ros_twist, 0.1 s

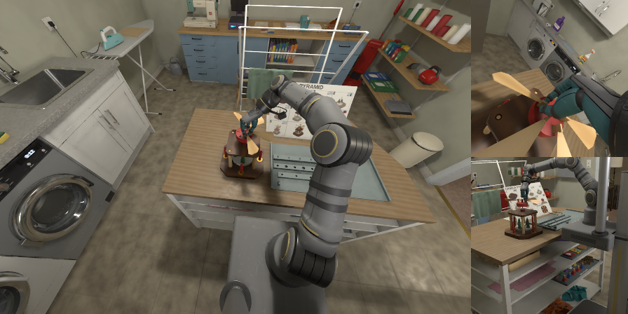R 476 171 229, -12 5 -99, -28 96 8, 0, tips 13 31 105, 14 48 106, 6 38 53. Base. Camera 12 167 709, 58 6 -81, 11 -99 0

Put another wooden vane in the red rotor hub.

twist: {linear: {x: 0.000, y: 0.000, z: 0.000}, angular: {x: 0.00, y: 0.00, z: 0.00}}
gripper: {position: 0.005}
thumb: {thumb_x: 0.000, thumb_y: -0.013, thumb_z: 0.000}
index: {index_x: 0.000, index_y: 0.000, index_z: 0.000}
middle: {middle_x: 0.000, middle_y: -0.010, middle_z: 0.020}
cmd_vel: {linear: {x: 0.000, y: 0.000}, angular: {z: 0.00}}
